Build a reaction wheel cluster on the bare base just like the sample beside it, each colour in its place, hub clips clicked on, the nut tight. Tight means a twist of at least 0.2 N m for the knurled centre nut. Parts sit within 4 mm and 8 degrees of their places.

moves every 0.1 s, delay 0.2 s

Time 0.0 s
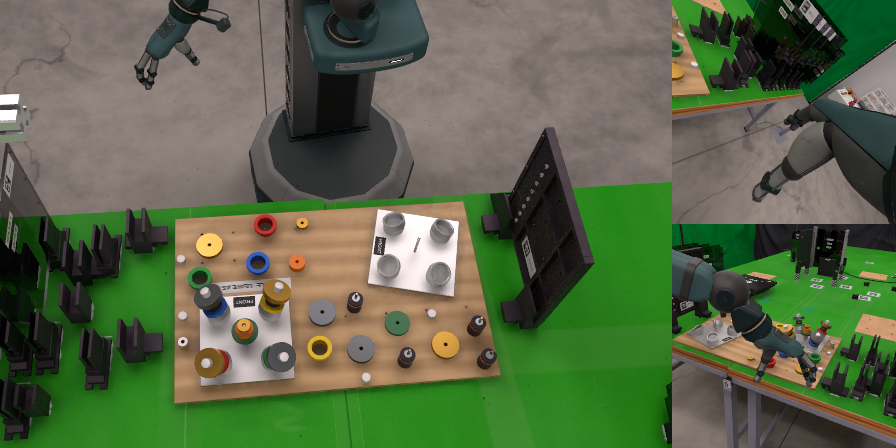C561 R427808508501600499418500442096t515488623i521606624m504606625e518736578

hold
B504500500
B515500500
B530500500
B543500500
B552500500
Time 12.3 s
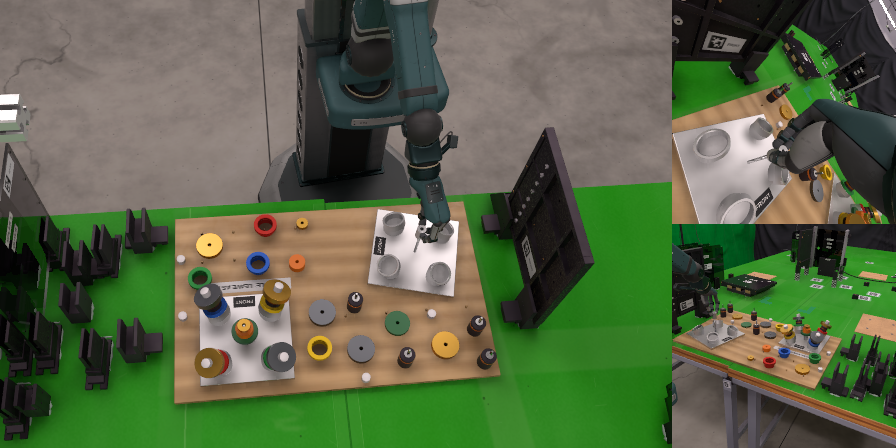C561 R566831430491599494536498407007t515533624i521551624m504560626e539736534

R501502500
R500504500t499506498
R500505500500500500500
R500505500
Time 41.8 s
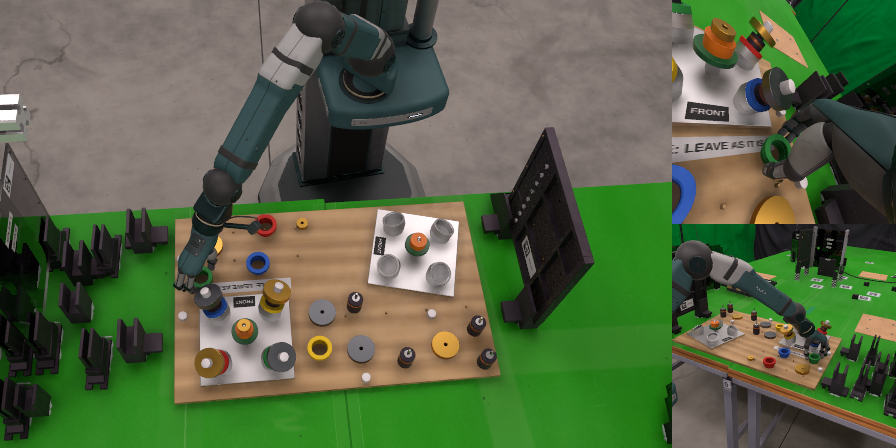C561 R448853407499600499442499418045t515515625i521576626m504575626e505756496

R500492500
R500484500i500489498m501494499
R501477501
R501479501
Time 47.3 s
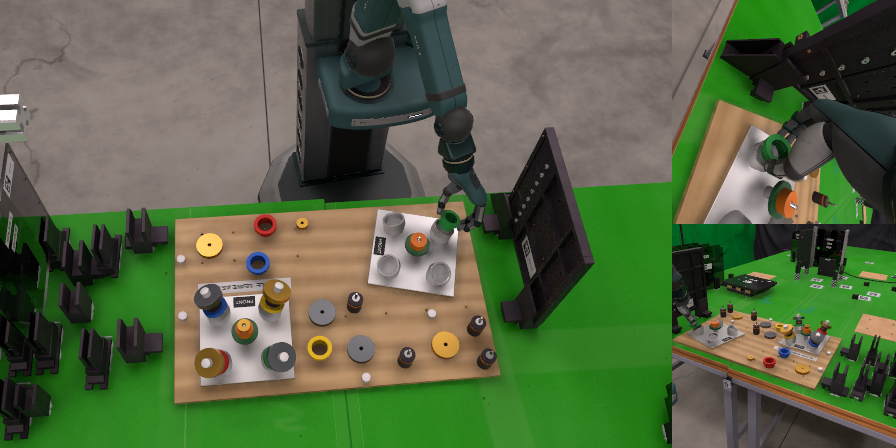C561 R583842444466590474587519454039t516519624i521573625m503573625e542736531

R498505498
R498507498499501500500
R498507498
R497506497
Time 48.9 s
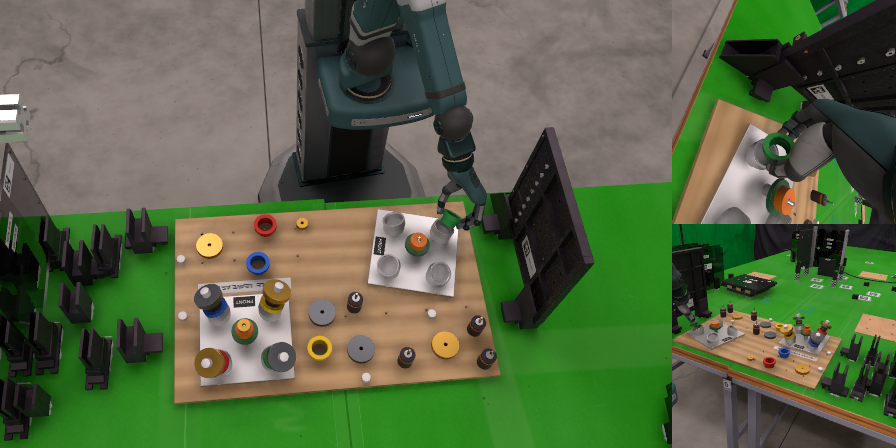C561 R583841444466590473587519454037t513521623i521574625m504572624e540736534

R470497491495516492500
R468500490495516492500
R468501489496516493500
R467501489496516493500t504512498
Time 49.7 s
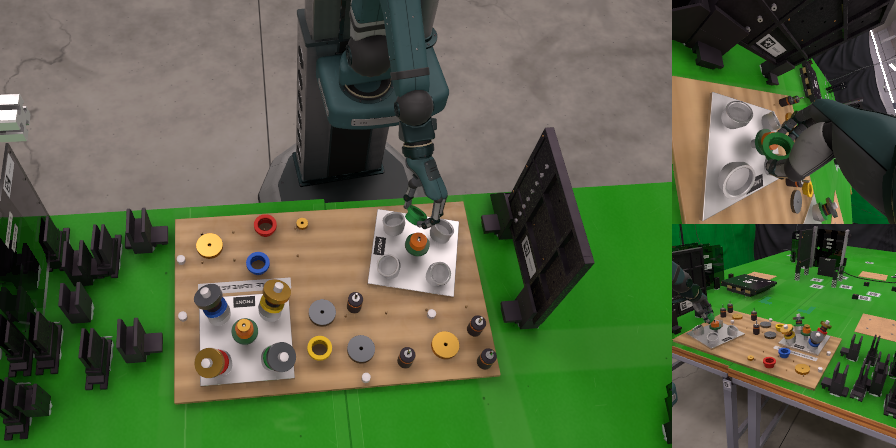C561 R560832440476593474560493420037t515520624i522574625m504571625e536736546

R465502490497516493500
R465502489497517492500
R464501489497517492500
R463501489497516493500
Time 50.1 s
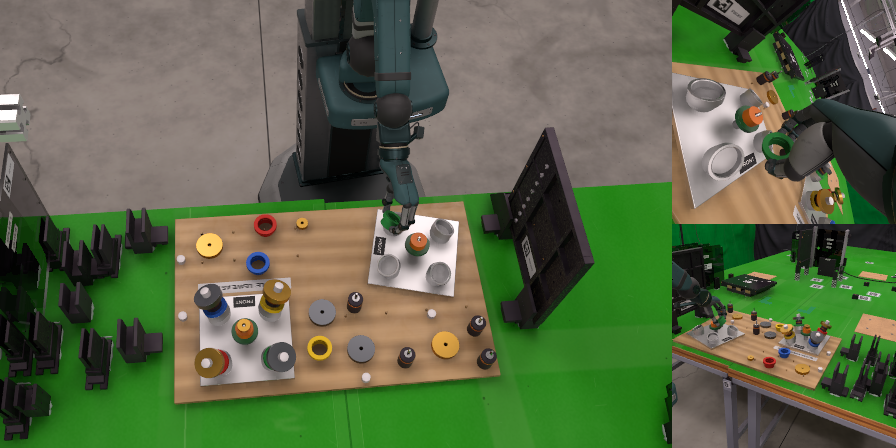C561 R547833436480594474537483409037t515520624i522574625m504571625e537736546

R463501489497516493500
R462501488497517492500
R461501488498517492500
R460502488499516492500
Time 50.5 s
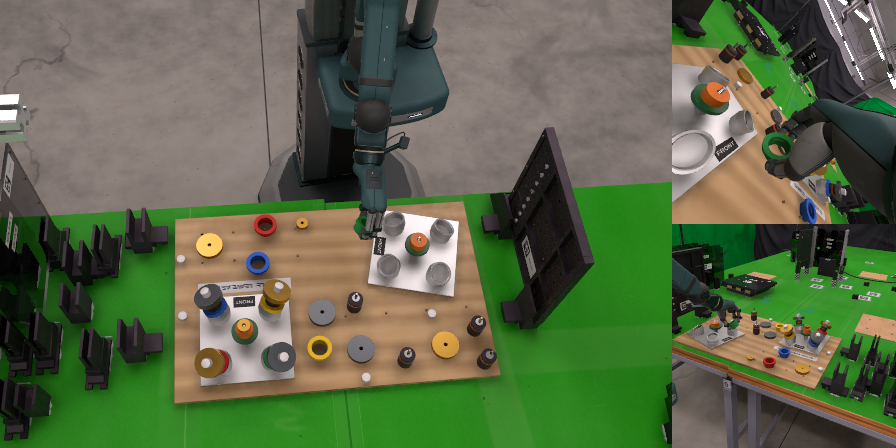C561 R532834432485595474511475404037t515520624i522574625m504571625e537735542

R459501488499516492500
R457501488499517492500
R456501487499517492500
R455502487499516492500
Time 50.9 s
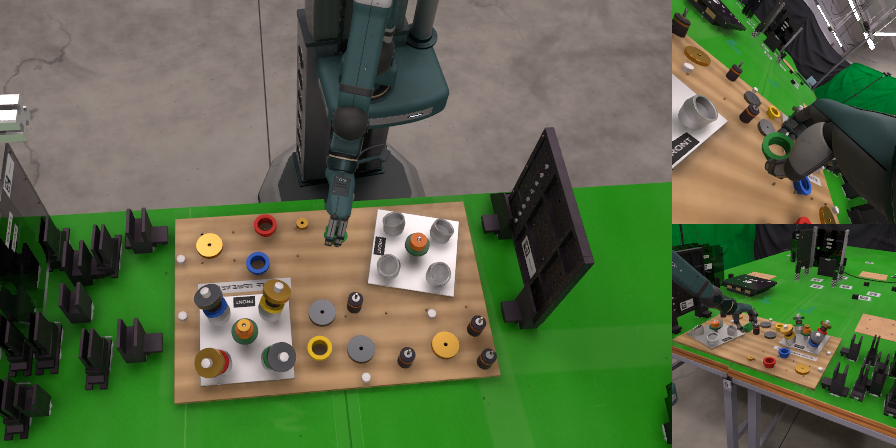C561 R517834427491596474484473405037t515520624i522574625m504571625e536736536

R454502487500516492500
R452502486501516491500
R450502486501516491500
R448502485501516491500
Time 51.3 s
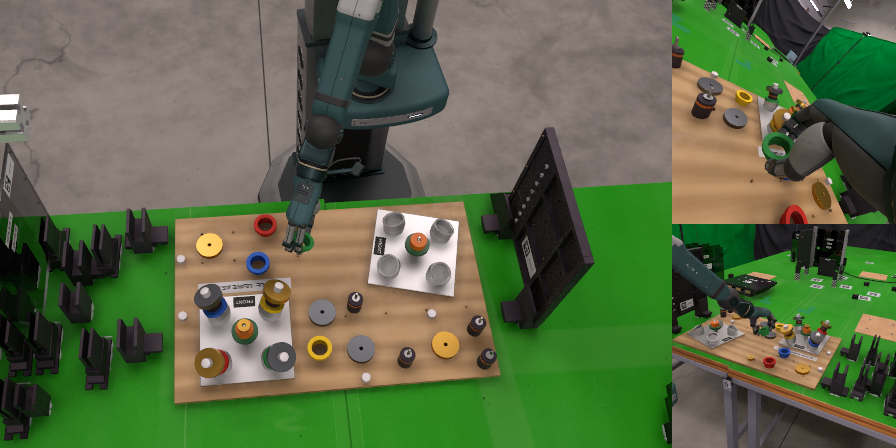C561 R498835422498597474458476412037t515520624i522574625m504571625e532737527

R447502485501516491500
R445502485501516491500
R444503485502515491500
R444504484502514492500
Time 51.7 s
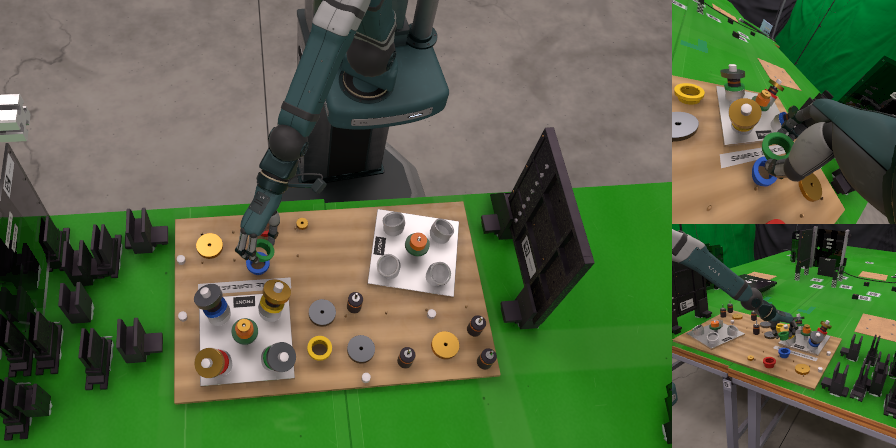C561 R478836416506597475435485425037t515520624i522574625m504571625e524740517

R448513485502513493500
R454523488502511493500
R469532492501507496500
R484536496500504498500
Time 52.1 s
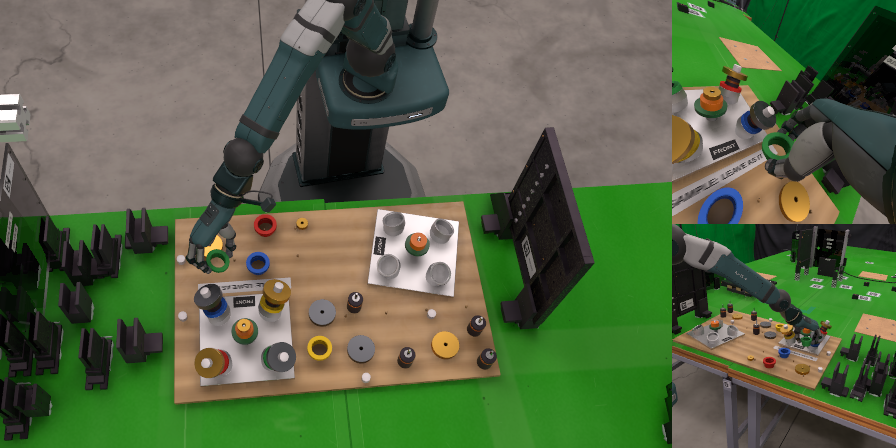C561 R458837410512596476421495439037t515520624i522574625m504571625e513747506

R493529500t503513498i498489498
R497520501
R499510501
hold
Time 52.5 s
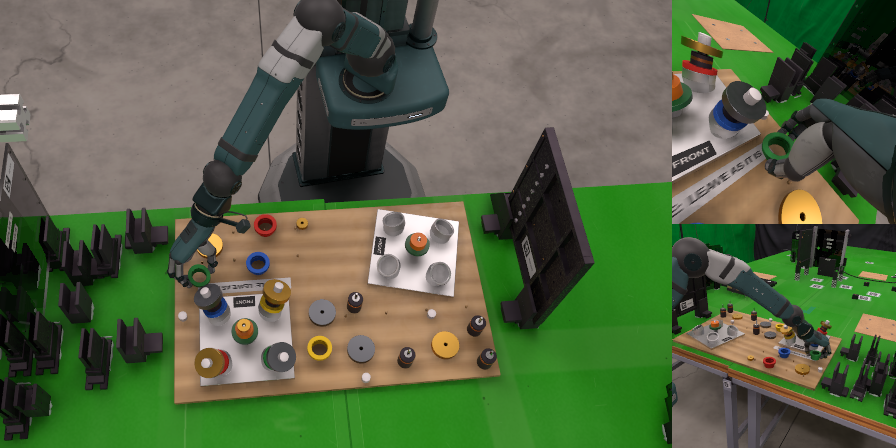C561 R447852408516596476415501447037t515520624i522574625m504571625e505754498

R500501500
hold
Rt501509499i500491499m500499500
Rt500503500i500497500m500499500
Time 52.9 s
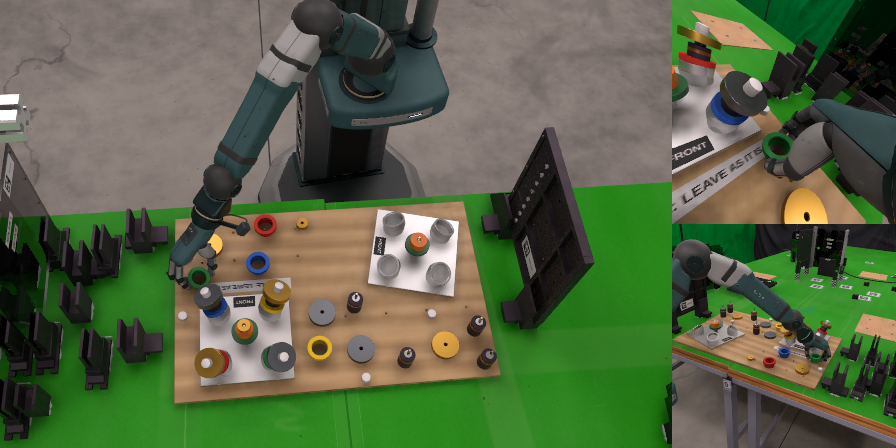C561 R446854408516596476415500447037t516520624i521574625m504571625e505755497

Rt500499500i500501500m500501500
Rt500497500i500503500m500503500
Rt500495500i500505500m500506500
Rt500488500i500512500m500515500
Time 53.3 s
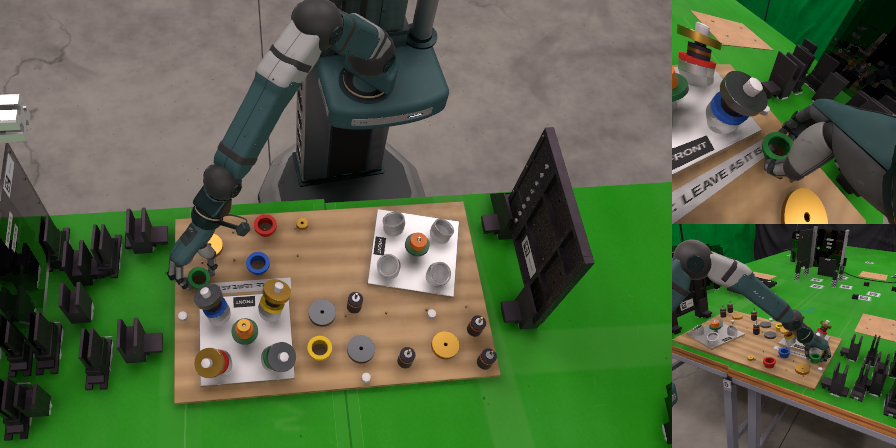C561 R446854408516596476415500447039t516519624i521575626m504571625e505755497

Rt499489500m500512500
Rt499493500i500506500
hold
hold
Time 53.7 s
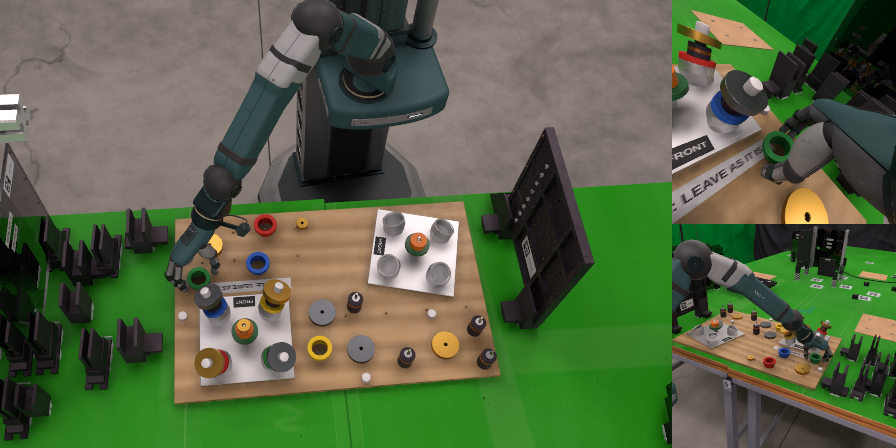C561 R447855408516596476415500447060t516509624i521586626m504584625e505755497

Rm500501500
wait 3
R500488500t500502500
R500476500t500501500i500499500
R500467500501498501500
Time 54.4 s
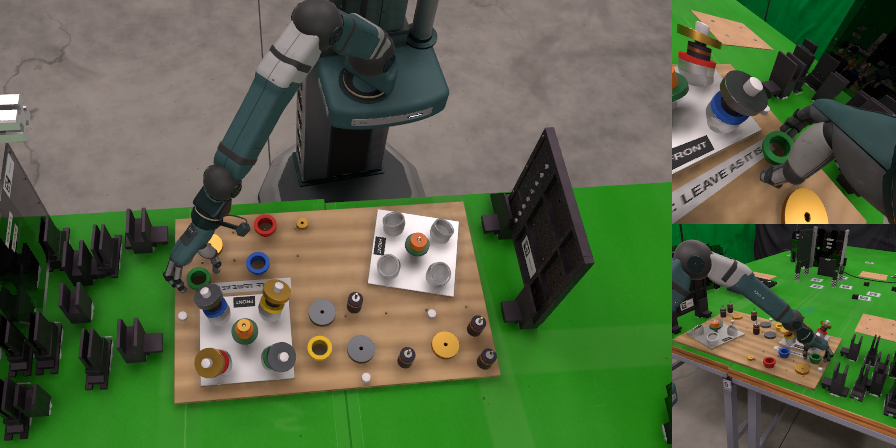C561 R446854408516596476415500447064t515507624i521587626m504586625e505755497

R501466499502496502500
R502477499504492505500
R502491499505488508500
R502497498506486509500
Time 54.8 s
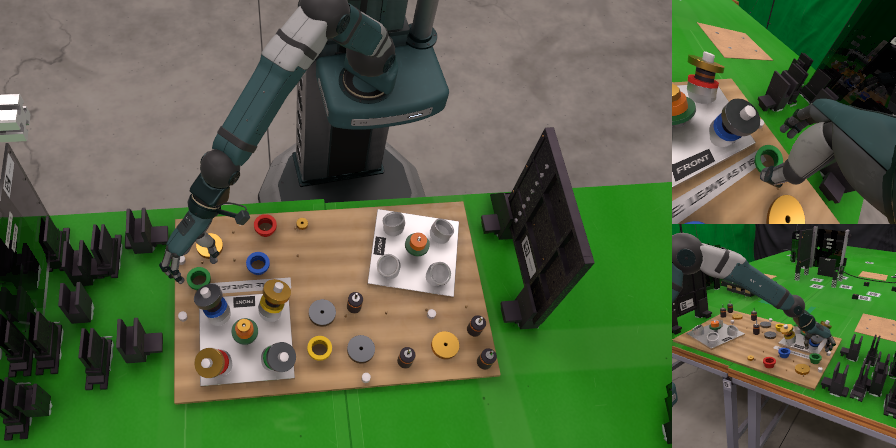C561 R447841408514597478418499443063t515508624i521586626m504586625e508751501

R502499498507486508500
R502500498508486507500
R502501497507487507500
R502508498506490505500
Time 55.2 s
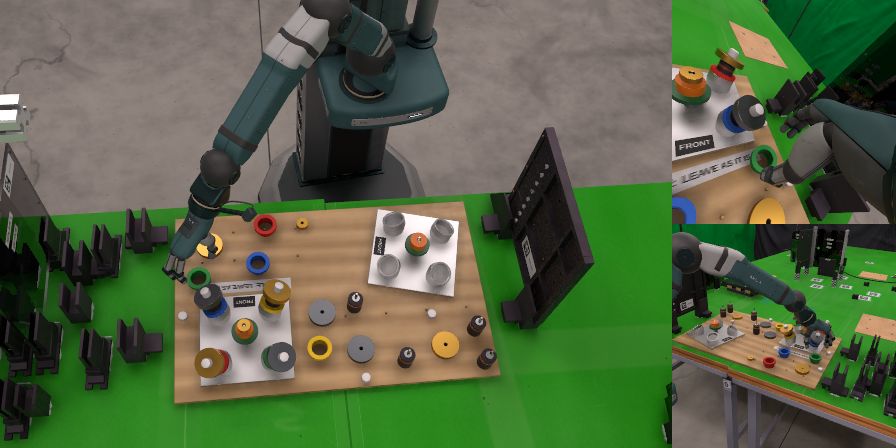C561 R447840408505599491431497427063t515508624i521586626m504586625e508751501

R502514499504493504500
R501517500502496502500
R501515500
R500509500
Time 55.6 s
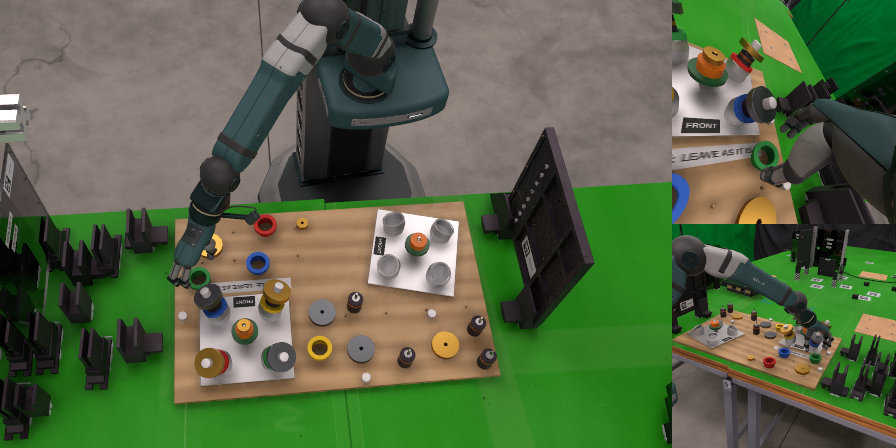C561 R447843407500600499442499419063t515508624i521586626m504586625e507753499

hold
R500500500
hold
hold
R500507500
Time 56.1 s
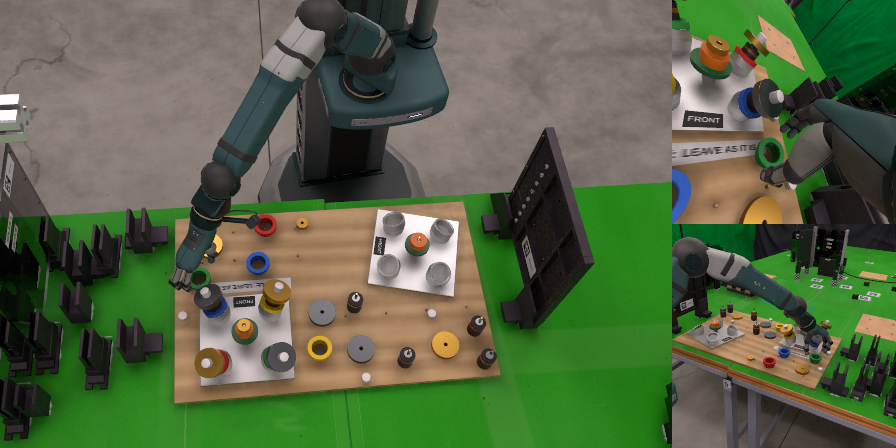C561 R447847407499600499443499418063t515508624i521586626m504586625e507754498

R500514500
R499515500
R499511500
R500506500
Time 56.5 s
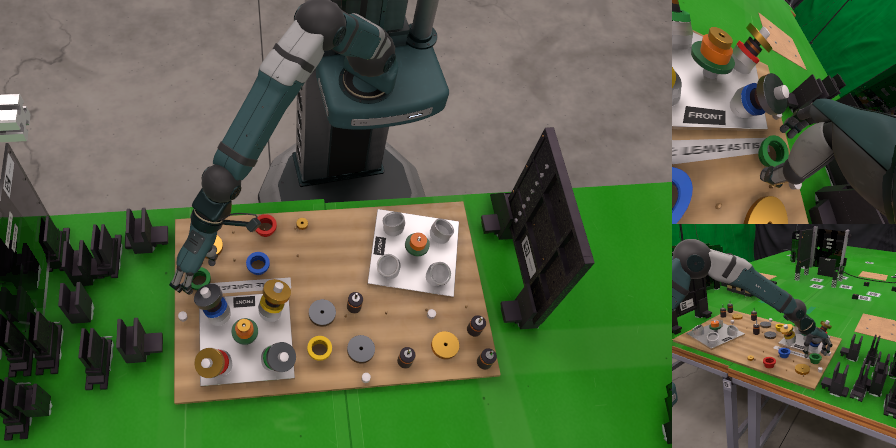C561 R447851407499600499443499418063t515508624i521586626m504586625e506755497

hold
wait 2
Rt500505500i500496500m500495500
hold
Rt500505500i500496500m500495500
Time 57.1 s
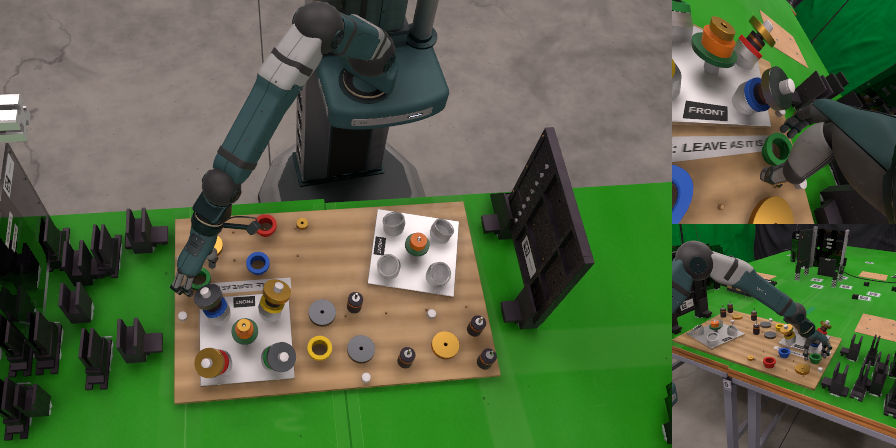C561 R447853407499600499443499418063t515508624i521586626m504586625e505756496

Rt500504500i500495500m500495500
Rt500504500m500495500
Rt500504500i500495500m500495500
Rt500504500i500495500m500495500
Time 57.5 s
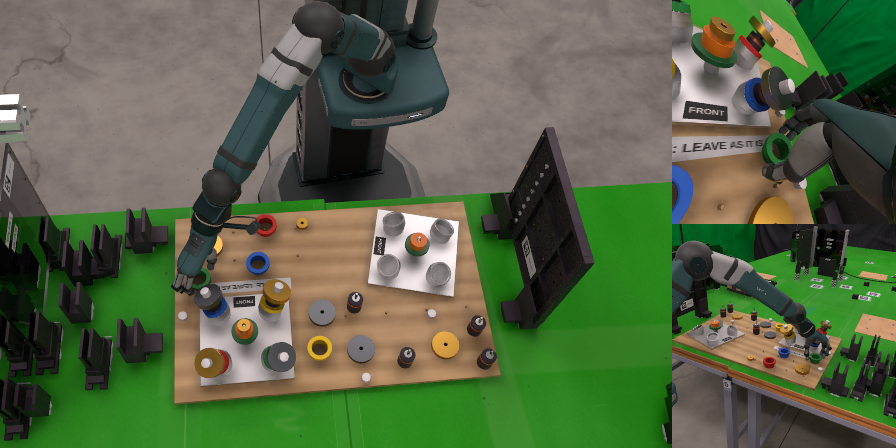C561 R447853407499600499443499418051t515514624i521580626m504580625e505756496

Rt500499500i500494500m501500500
Rt500502500i500498500m501500500
Rt500509499i500496499m500498499
Rt501516498i500493498m500496499
Rt501517497i500491498m500495499
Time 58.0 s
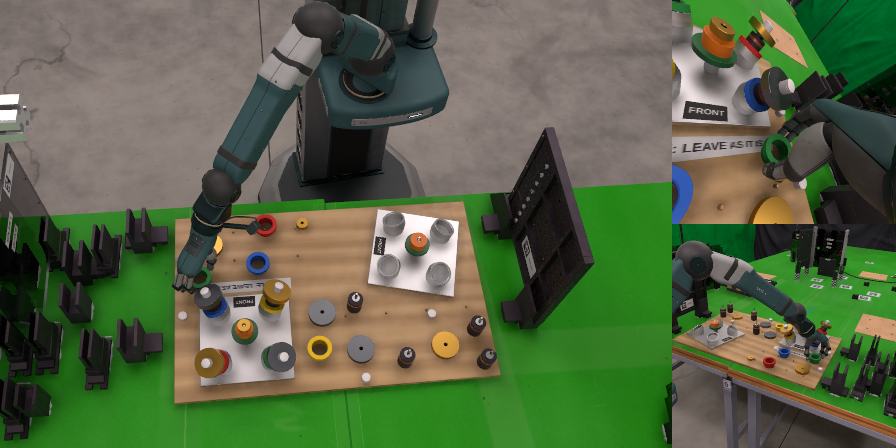C561 R447853407499600499443499418047t515514624i521576626m504577625e505756496

R500497500t501516497i500490498m500493499
R500492500i499489498
R500485500m500493499
R500477500
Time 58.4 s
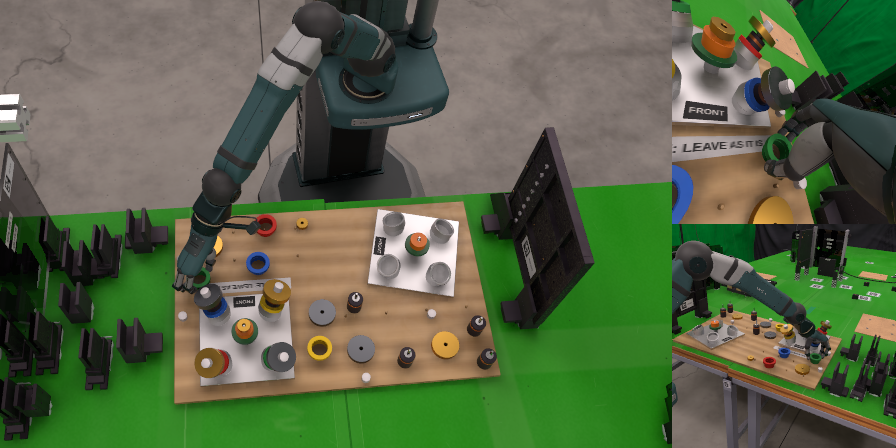C561 R447853407499600499443499418041t515519624i521575625m504576625e505756496

R500479500
R500489500
hold
R500500500
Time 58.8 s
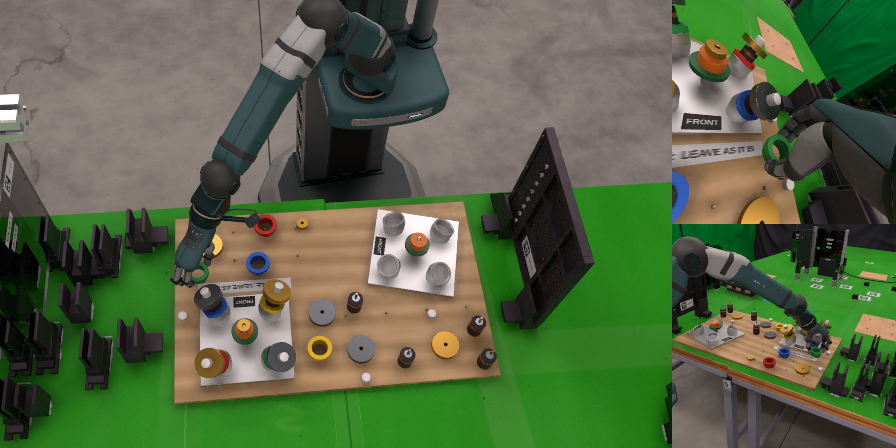C561 R447845407499600499443499418039t515519624i521573625m504574625e507753498

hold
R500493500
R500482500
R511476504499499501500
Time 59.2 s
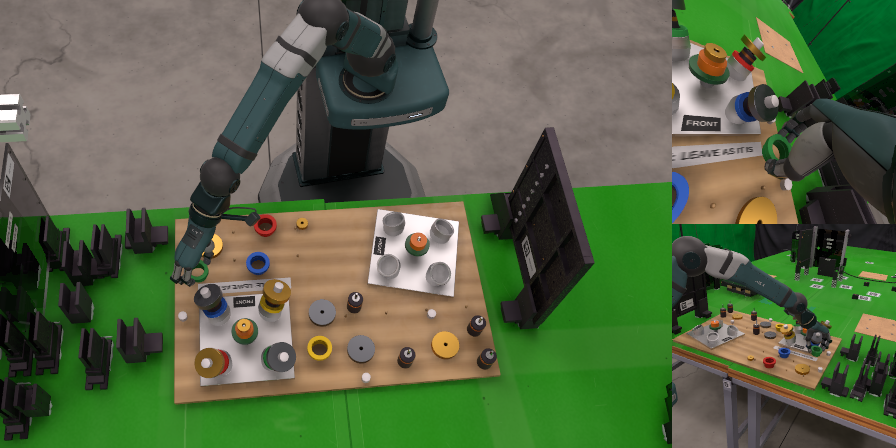C561 R447844407499600499443499418039t515520624i521573625m504574625e507753498

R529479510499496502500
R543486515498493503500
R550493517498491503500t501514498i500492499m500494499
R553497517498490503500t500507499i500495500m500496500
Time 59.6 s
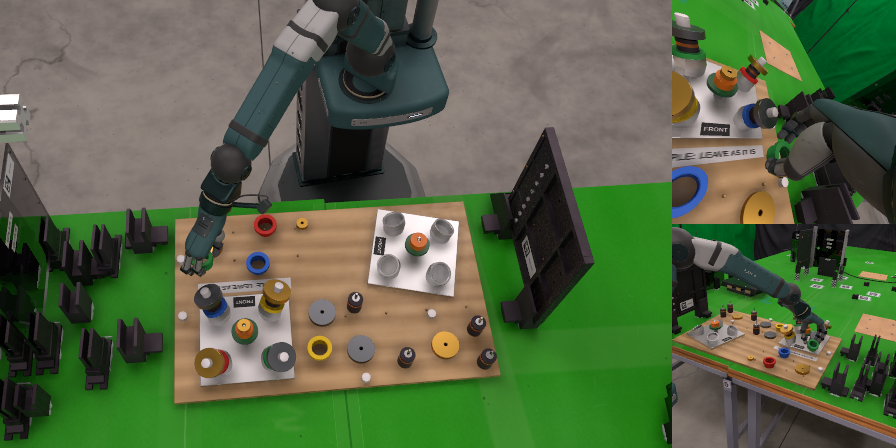C561 R455835410497600497446496416027t516527623i520567624m504571624e512748503

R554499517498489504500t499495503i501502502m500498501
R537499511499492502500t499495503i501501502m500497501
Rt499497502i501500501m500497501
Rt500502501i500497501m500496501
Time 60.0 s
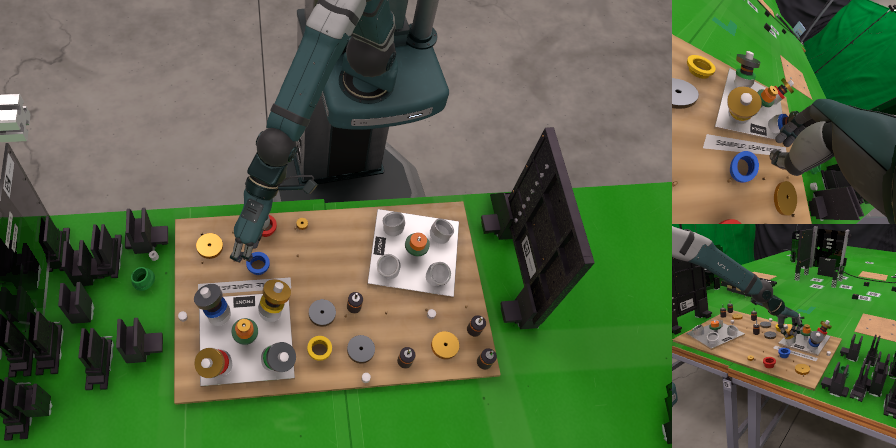C561 R477834416492599493460490409018t516532623i521564624m504567625e523741515

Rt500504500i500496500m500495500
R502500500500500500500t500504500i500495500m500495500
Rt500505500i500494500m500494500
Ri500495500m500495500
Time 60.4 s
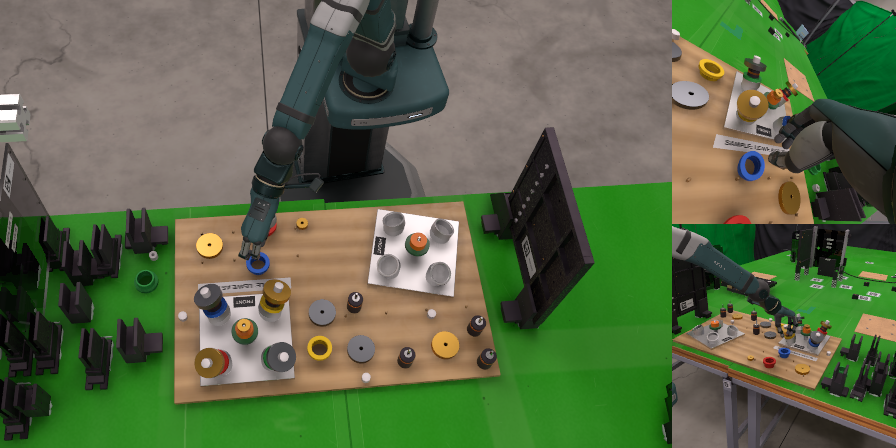C561 R478834416492599493460491409014t516533624i521561626m504562625e525740516

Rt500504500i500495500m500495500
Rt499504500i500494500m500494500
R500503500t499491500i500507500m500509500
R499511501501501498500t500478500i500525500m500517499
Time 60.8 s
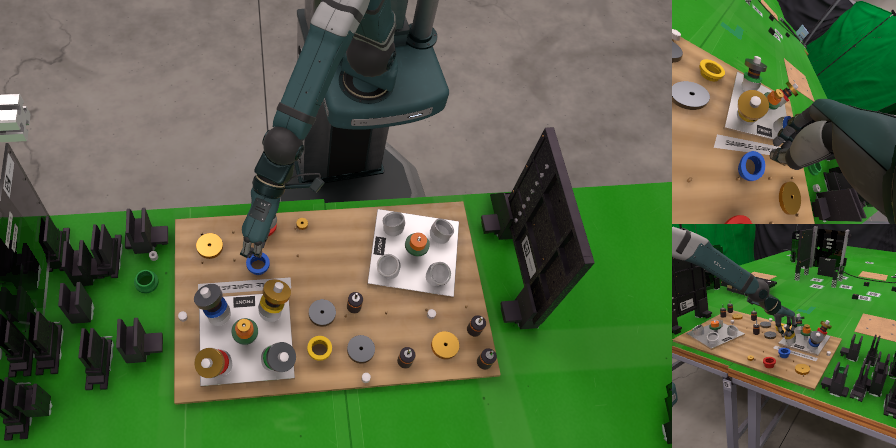C561 R479834416492599493461491409004t516537624i521556626m504557625e525740516

R498519502502503497500t500470500i500532500m500531500
R498525502503503496500i500524500
R498525502503503496500i500512499
R499520502503503497500
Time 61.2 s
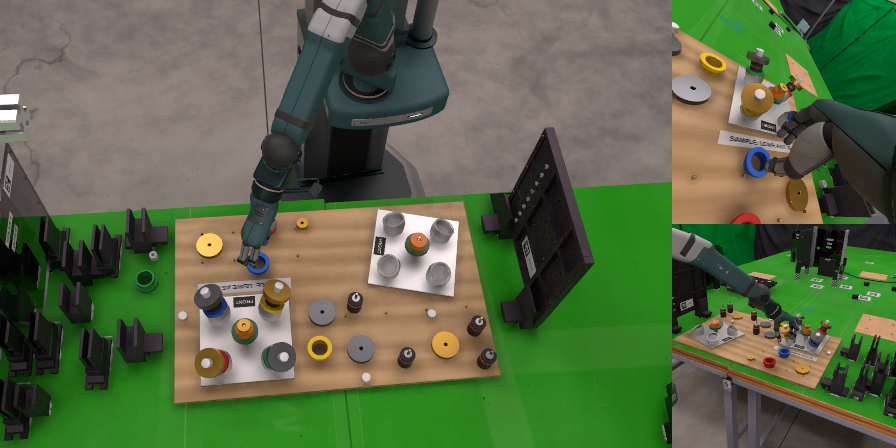C561 R478838417494600495458493409038t515520625i522574626m504571625e524741514

R499512501502502498500t500499500
R499506501
hold
hold
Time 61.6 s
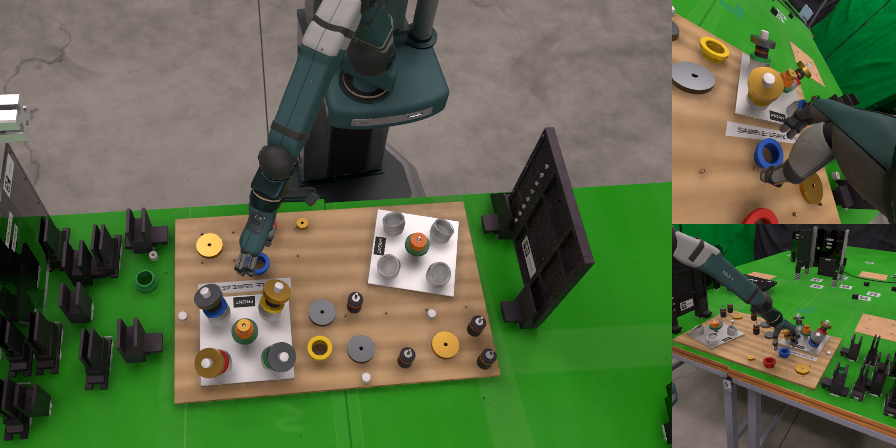C561 R478847418499600499455499411063t515508625i522586625m504586626e521743509

hold
hold
R501506500
R501513500
R500515500
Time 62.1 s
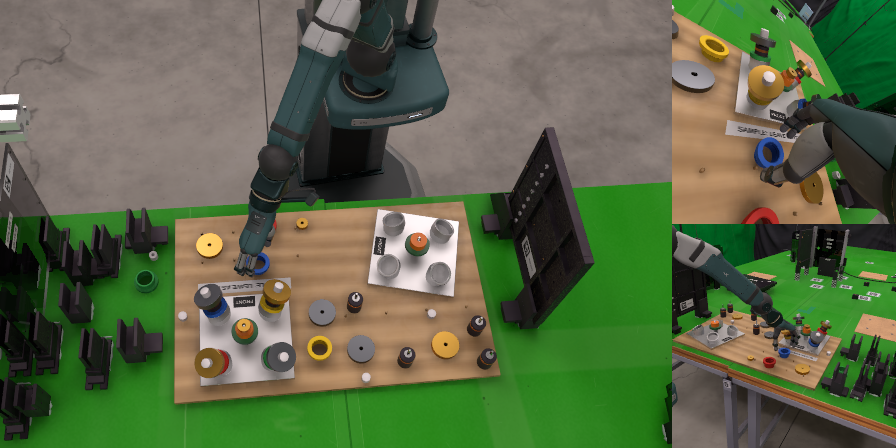C561 R478847418499600499455499411063t515508625i522586625m504586626e521743509

R500511500
R500505500
hold
hold
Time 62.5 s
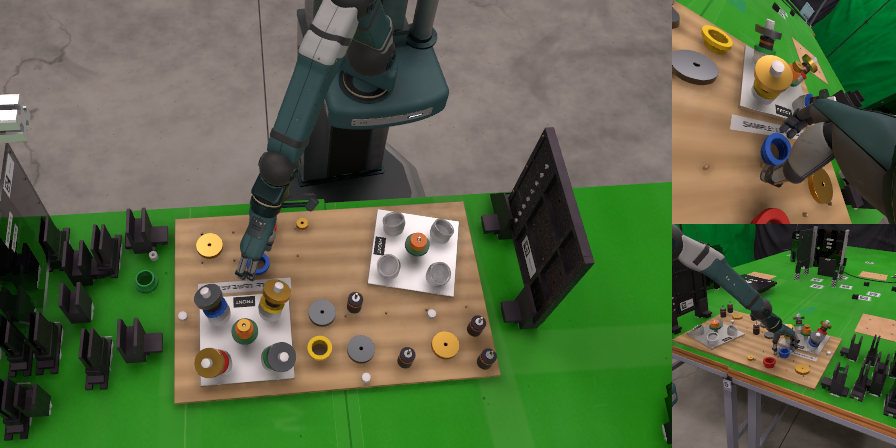C561 R478853418499600499455499411063t515508625i522586625m504586626e520745507

hold
Rt500504500i500495500m500495500
hold
Ri500495500m500495500
Rt500504500i500495500m500494500
Rt500504500i500495500m500494500
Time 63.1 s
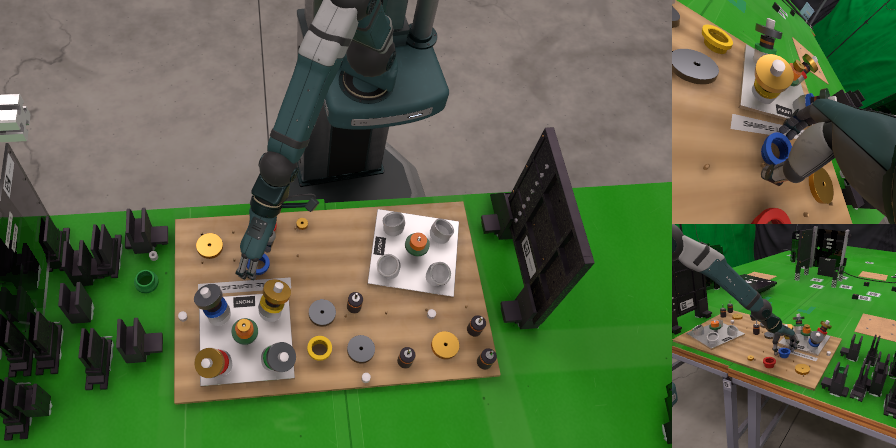C561 R478853418499600499455499411056t515511625i522582625m504582626e519745506

Ri500495500m500494500
Rt500504500i500495500m500494500
Rt500499500i500495500m500497500
Rt500500499i500499500
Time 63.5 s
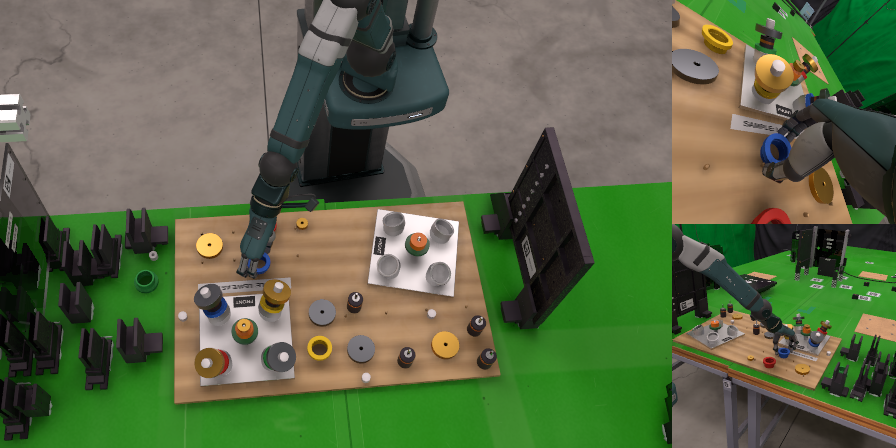C561 R478853418499600499455499411048t515514625i521577625m504576626e519745506

Rt500505499i499498499m500498499
Rt501511499i499497499m500498499
Rt501513499i500494499m500497499
R500497500t500511499
R500492500t500511499i500493499m500494499
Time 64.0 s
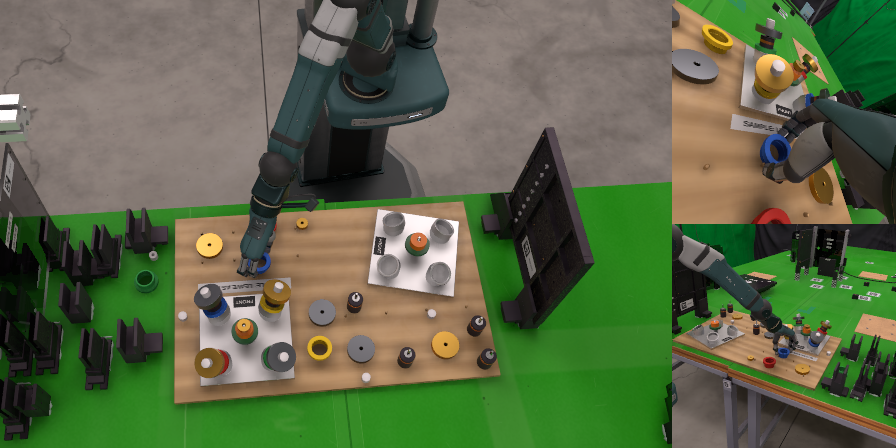C561 R478853418499600499455499411045t515515624i521575625m504574626e519745506

R501485500i500493499
R500477500i499493499
R500478500
R500489500
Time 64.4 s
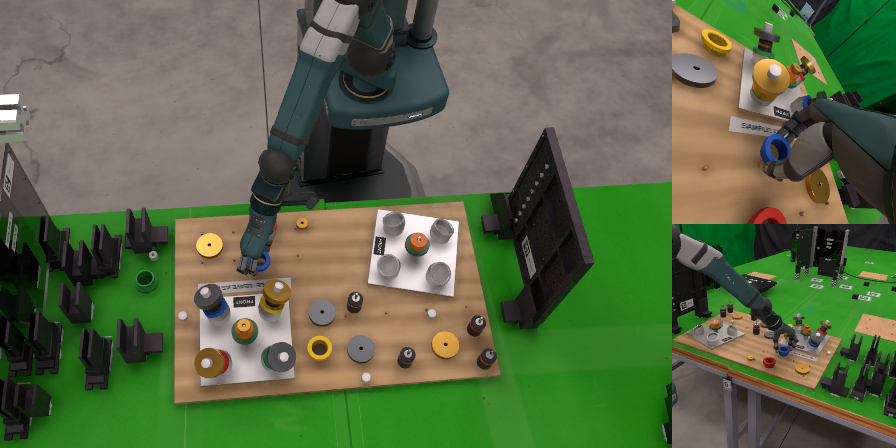C561 R478850418499600499455499411041t515517624i521574625m504573626e520744508

hold
hold
hold
R501487500
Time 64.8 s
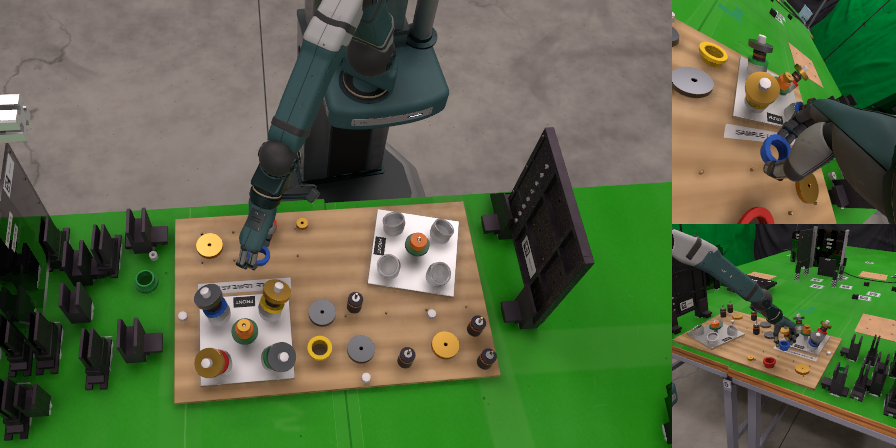C561 R478844418499600499455499411041t515517624i521573625m504572626e522742511

R504476500500500499500
R520476499502499497500
R538483497505497494500
R549491495506497492500
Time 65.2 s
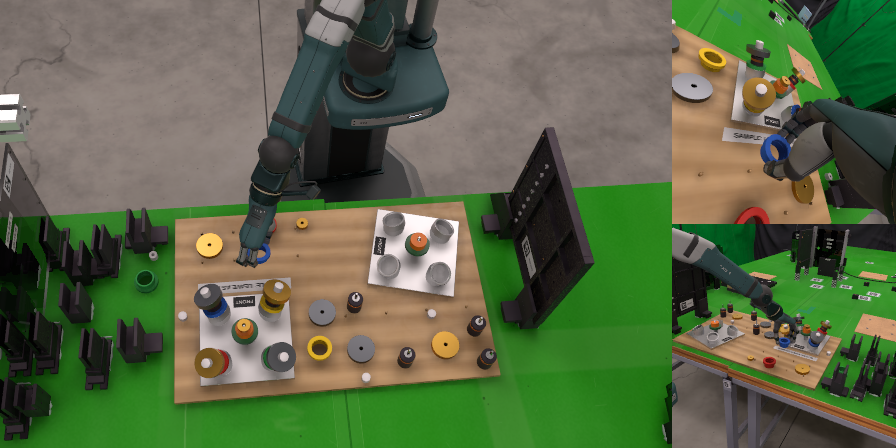C561 R478840418499600499455499411040t515517624i521573625m504572626e523741513

R554496495507498492500
R556498495507499491500
R557498495507501491500
R558498495508502491500
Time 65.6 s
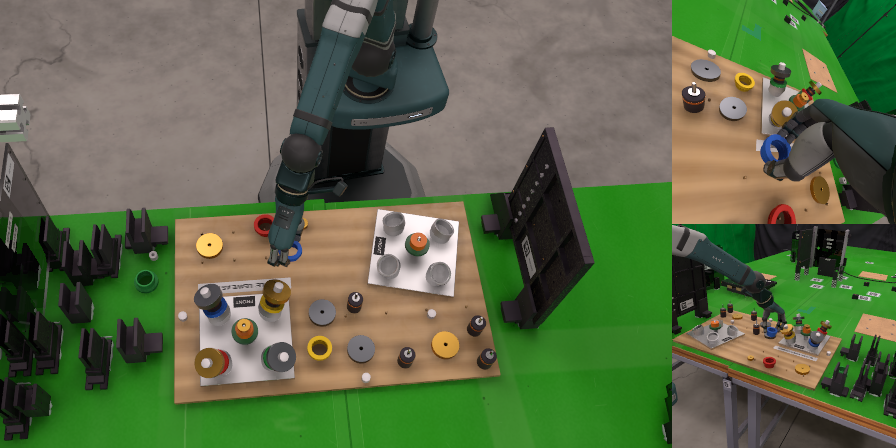C561 R495834416508599506458509410040t515517624i521573625m504572626e528740515

R558499495508503492500
R558499495508504492500
R556500496508505493500
R548508500507504494500t499510498i501495499
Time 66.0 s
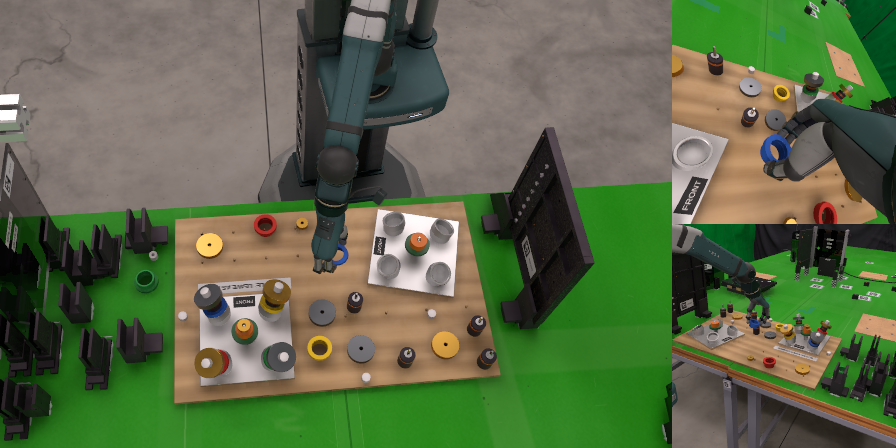C561 R519833414521596516459524412040t515517624i521573625m504572626e532741512

R538516503505503496500
R525518504
R513516504
R505509503
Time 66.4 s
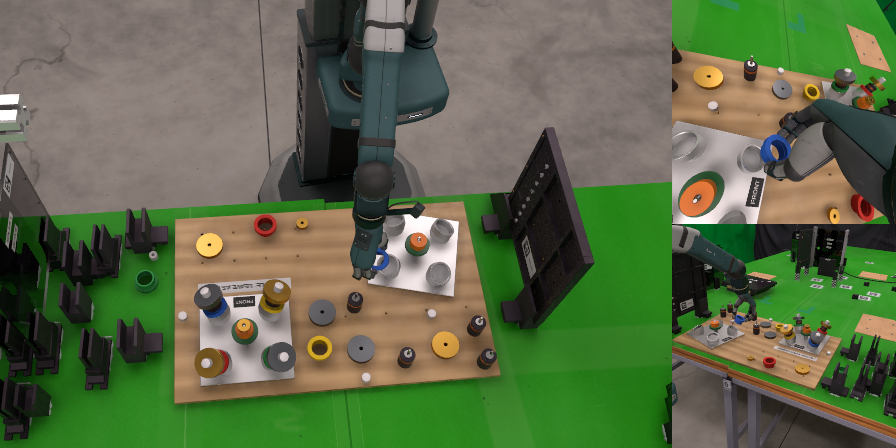C561 R542836413532591525456537418040t515517624i521573625m504572626e536743507

hold
hold
hold
hold
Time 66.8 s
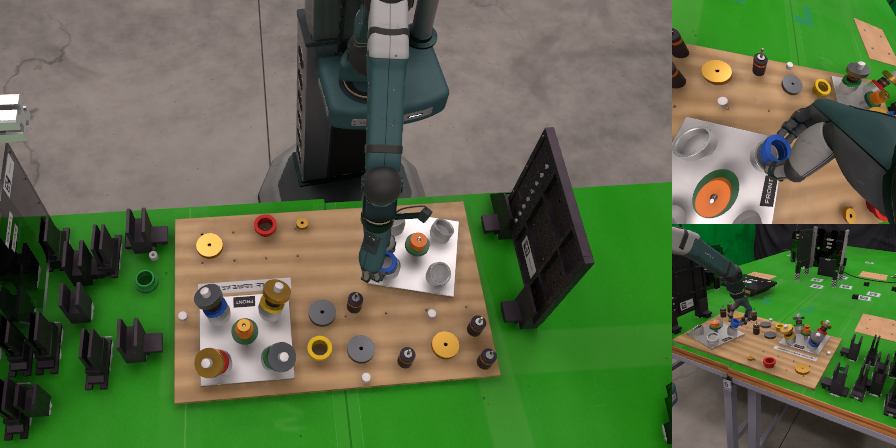C561 R545841414533591525456538419040t514517624i522572625m504572626e537743506

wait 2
R500503499500498501500
R500505499500496501500t501510499
R501505500
R501504501
hold
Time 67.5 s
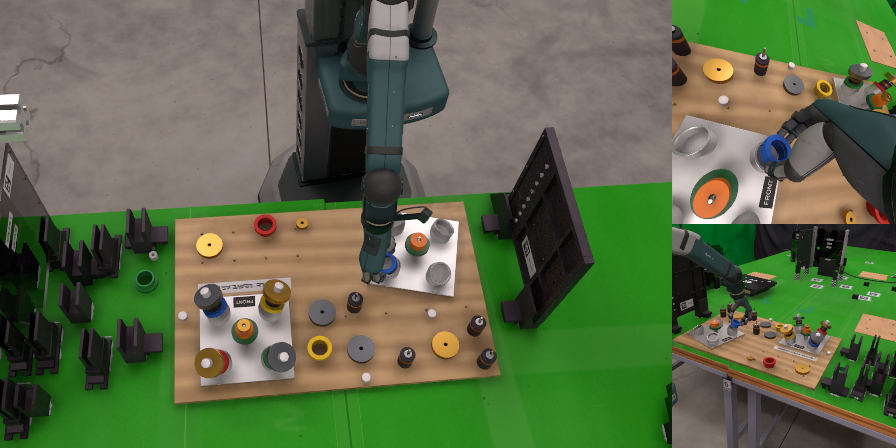C561 R545841414532591525458538418040t514517624i522572625m504572626e537743505

R500501500
hold
hold
R500501500
R500501501
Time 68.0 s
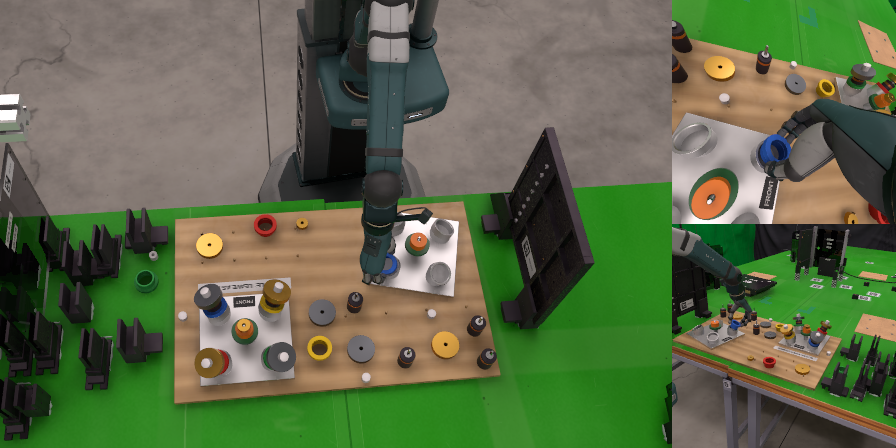C561 R545843414531591526459538417040t514517624i522572625m504572626e537743505

R500502501
R501503501
R501503501
R501503501t502510499
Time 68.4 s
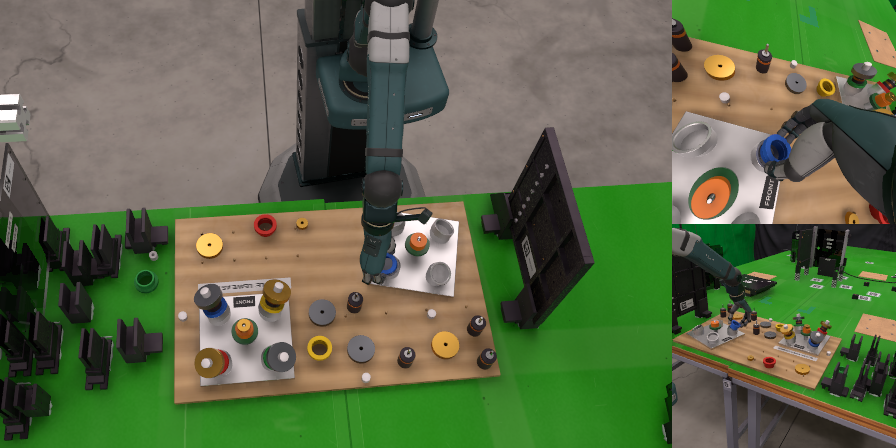C561 R545843414531591526459538417040t514517624i522572625m504572626e537743505

R502505501
R502506502
R502505502
R502504501
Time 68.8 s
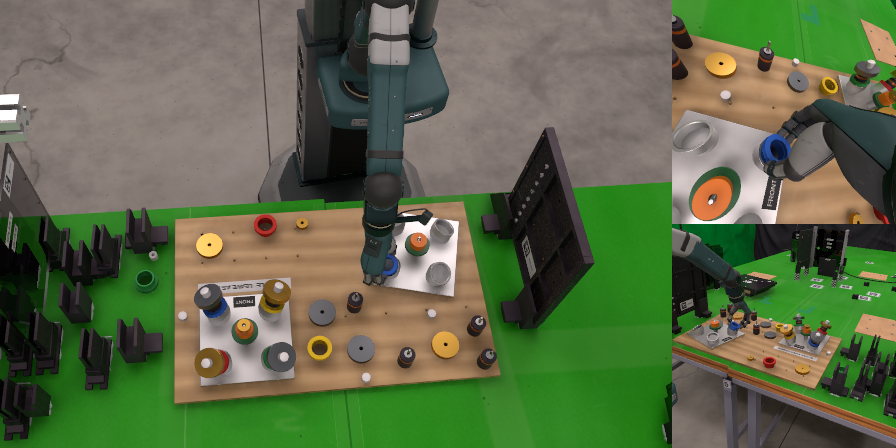C561 R546845415531591526459538417040t515517624i522573625m504572626e538744504

R501503501
R501502500
hold
R500500500
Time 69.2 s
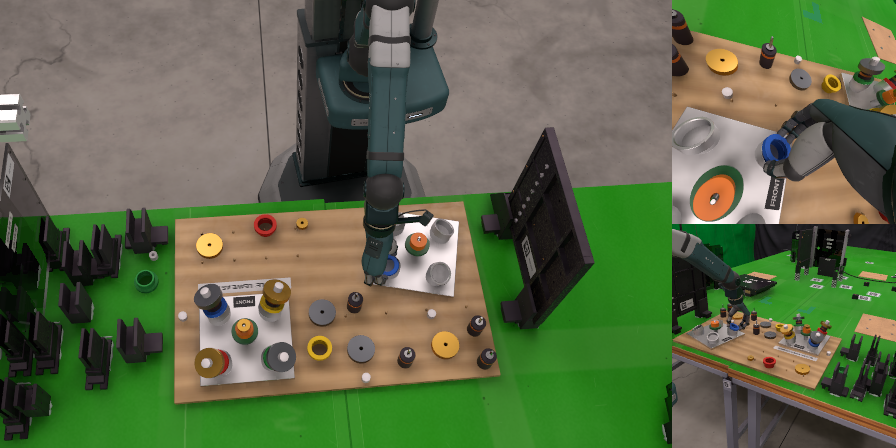C561 R547847415531591526459538417040t516517624i522573625m504572626e538744504

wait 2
Rt500505499i499497499m500498499
Rt499500500i500499500m500499500
Rt500498500i500502500m500502500
Rt500496500i501504500m500505500
